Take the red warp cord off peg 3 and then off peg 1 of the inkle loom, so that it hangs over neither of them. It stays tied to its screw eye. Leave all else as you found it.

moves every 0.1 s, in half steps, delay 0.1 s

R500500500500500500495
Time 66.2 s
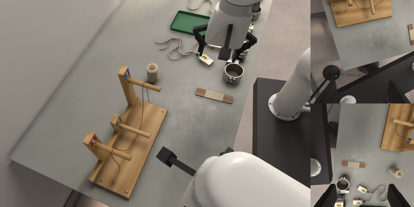C560 R537634365488599492403490521089e650582380 L517631272497598518559487580089e592575183

R490502501498502501500
R476506503497502503483
R452516506493506504500
R425522508490510507478
R403528510486512508500
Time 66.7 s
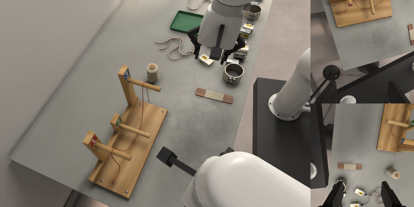C560 R527637366485598488404489526063e643579379 L517631272497598518559487580089e592575183

R395528511484512511478
R389530514483512513500
R389532512483512513500
R391530514485514513500
R399528511485514513500
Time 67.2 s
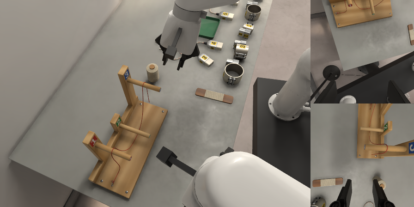C560 R502644369476594478408485537041e624573375 L516631272497598518559487580089e592575183

R416522511487510512500
R442516507492506509500
R468506503496504507500
R486502502
R496500501
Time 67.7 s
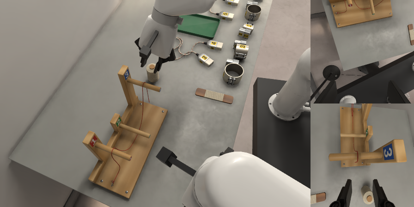C560 R486649371468591472412482544041e607572368 L517631272497598518559487580089e592575183

hold
hold
R498506494
R498514488
R494528475499500498500
R490540466
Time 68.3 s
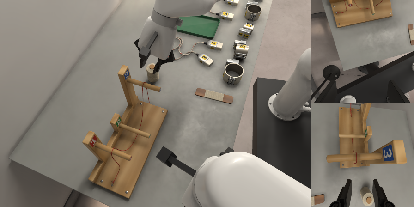C560 R485650370467590472412482544041e607572367 L516631272497598518559487580089e592575183

R487548462
R490544467
R489532476
R492526481
R494518487
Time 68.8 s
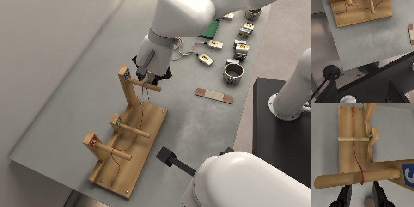C560 R482661361468591472412483545041e600573363 L517631272497598518559487580089e592575183

hold
hold
R500500500498502501460
hold
R501500502500500500500
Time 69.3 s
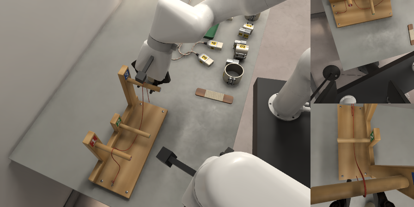C560 R482662360468590472413483545036e600573362 L516631272497598518559487580089e592575183

hold
hold
hold
hold
R502494499
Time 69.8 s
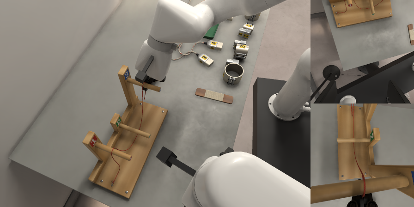C560 R482662360468590472412483545000e600573362 L517631272497598518559487580089e592575183

R505486503504500501500
R510474505509502502500
R514462506513502502500
R514460506511502503500
R512472507509502502500
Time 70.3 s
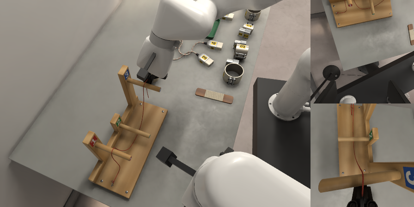C560 R483657361466591477413479545000e605573365 L516631272497598518559487580089e592575183

R507486504
R502490501502500499500
R500498500
hold
hold
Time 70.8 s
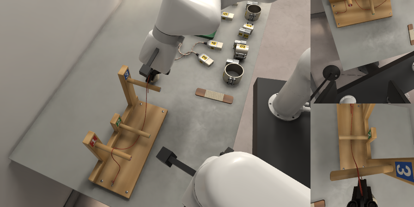C560 R485653362466592481414477545000e609572367 L517631272497598518559487580089e592575183

hold
hold
hold
hold
hold
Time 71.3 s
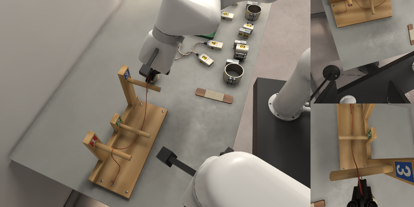C560 R485653362466592481414477545000e608572367 L517631272497598518559487580089e592575183

hold
hold
hold
hold
hold
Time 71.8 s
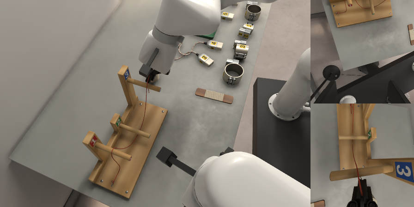C560 R485653362466592481414477545000e608572367 L517631272497598518559487580089e592575183

hold
hold
hold
hold
hold
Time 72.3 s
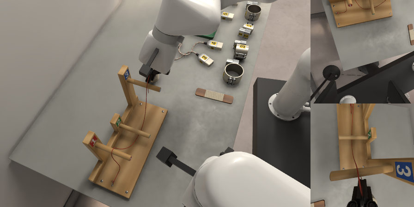C560 R485653362466592481414477545000e608572367 L517631272497598518559487580089e592575183

R502500499
R511500495
R526500488
R542500481
R556502477
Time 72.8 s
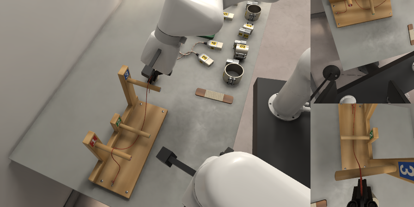C560 R489653360466592481414477545000e613572370 L517631272497598518559487580089e592575183

R563504473
R563506475e560508532
R562518475498502501500
R556532477498504499500
R547556482494512495500
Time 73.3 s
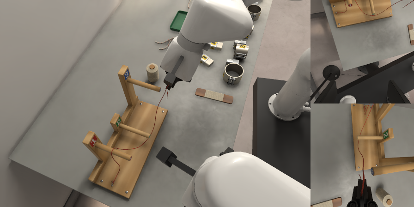C560 R503655354465592481414476545000e626573376 L517631272497598518559487580089e592575183

R534572490489520493500
R525588494489522491500
R519592501489522493500
R521592506490522495500
R524588516490522495500
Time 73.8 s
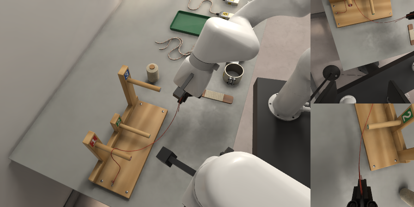C560 R512674352467592479421486560000e624573375 L517631272497598518559487580089e592575183

R527580521490522495500
R531568526492520494500
R526548524495514497500
R518532518498510499540
R509516510498506499540
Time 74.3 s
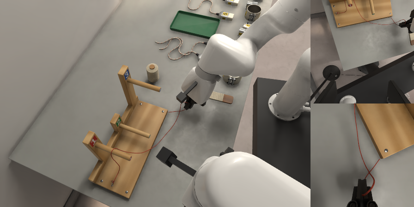C560 R519694357468592478433495574002e614572373 L517631272497598518559487580089e592575183

R503506503500502500540
R500500500500500500531
hold
hold
hold
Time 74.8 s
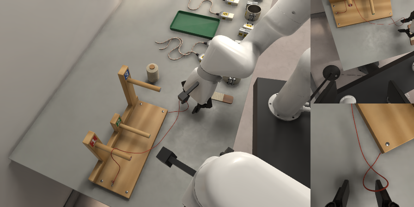C560 R520695358468592478435496576050e614572373 L517631272497598518559487580089e592575183

hold
hold
hold
R502486501501498502500
R506470505501498504500
R507444502504496505500
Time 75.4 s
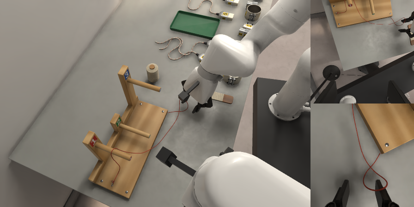C560 R520693358468592478434495575050e615572374 L516631272497598518559487580089e592575183

R505424494506494507500
R488418472507490508500
R471428446506488507500
R458438423505486503500
R454448416505486503490
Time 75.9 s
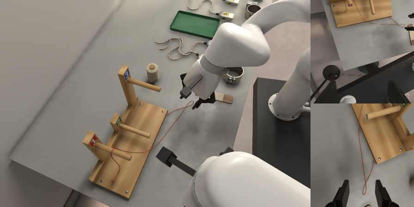C560 R517675351463591480429487569050e631574374 L516631272497598518559487580089e592575183

R449456413503486503500
R447458414503488503500
R438460418503488503500
R430464425504486505500
R418470437503486503500
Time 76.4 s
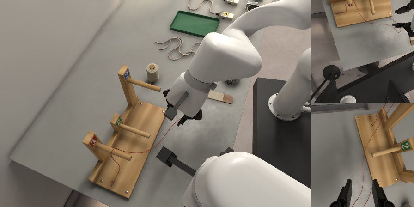C560 R501663327463591479421482559040e616572367 L516631272497598518559487580089e592575183

R411472447501486502500
R404480458499486502500
R402488473499488502500
R401492482499488502500
R411494487498490501500
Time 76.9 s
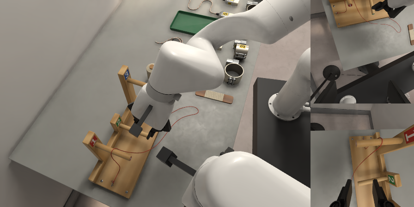C560 R478658317465590475415481549040e599574357 L516631272497598518559487580089e592575183

R431496491498492501500
R457496494
R480496497
R494498500501500502500
hold
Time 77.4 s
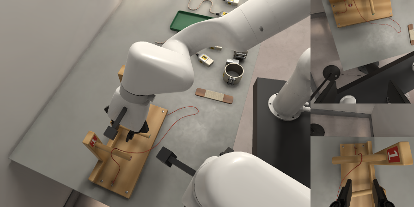C560 R465657315466590473413481545040e586579351 L517631272497598518559487580089e592575183

hold
R496508495
R492518488
R487534477
R483540472
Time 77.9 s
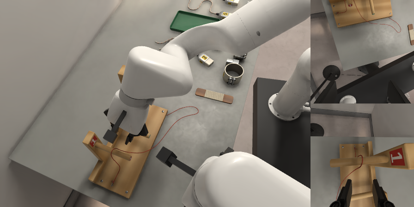C560 R464661313466590473413480545040e584580350 L517631272497598518559487580089e592575183

R485542471
R489536476
R489524483499500502500
R494522485
R496514493
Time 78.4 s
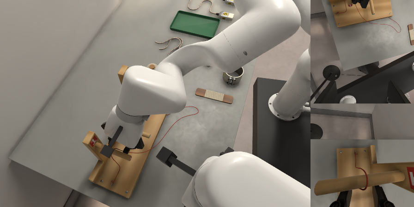C560 R461670307466590473413481545040e578584347 L516631272497598518559487580089e592575183

R498502499
hold
R500502500500500500460
R500500500
hold
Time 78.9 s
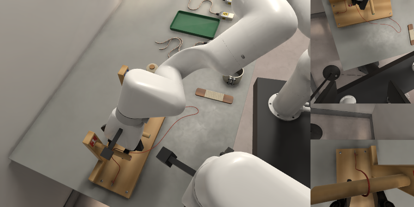C560 R460670307465590473413480545030e578584346 L516631272497598518559487580089e592575183

hold
hold
hold
R500498500
R502492501502500499500
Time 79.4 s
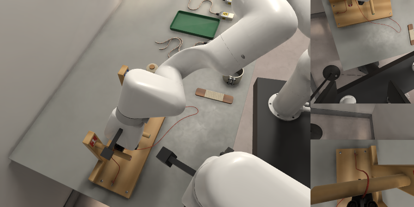C560 R460670307465590473413480545000e578584346 L517631272497598518559487580089e592575183

R506482505506500500500
R508470506509502502500
R511466507511502503500
R511470509511502501500
R508478506508502500500
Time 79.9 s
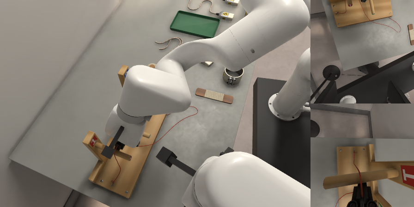C560 R462664308464591479414476544000e581582347 L516631272497598518559487580089e592575183

R503490503506502500500
hold
hold
hold
hold
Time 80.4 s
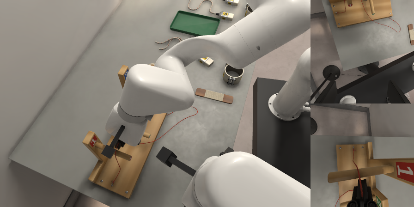C560 R463662309464592483414474544000e583581346 L517631272497598518559487580089e592575183

R513502494498500499500
R526502488496498499500
R544504479493498498500
R555506473493498496500
R562512471491498497500
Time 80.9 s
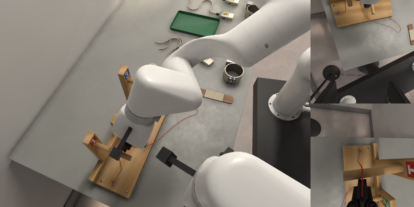C560 R469662306465591479414477545000e586580348 L516631272497598518559487580089e592575183

R558516470491498498500
R555532473491504497500
R553542468490508495500
R546554474493512496500
R538558480493514496500e501502483
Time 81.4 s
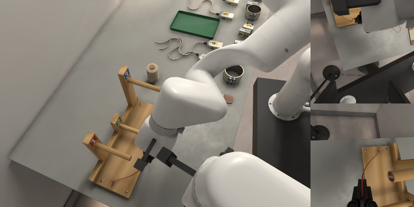C560 R485671298467590472415484550001e593576350 L517631272497598518559487580089e592575183

R534570490492522494500
R531574499493528492500
R526576511493532492500
R522570512493530492500
R518556511496522493500
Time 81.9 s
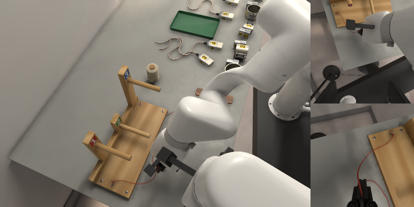C560 R492688297467591474427493568000e591578345 L517631272497598518559487580089e592575183

R509536508497516497540
R505518503498508499540
R502506499500502500540
R499498502500500500531
hold
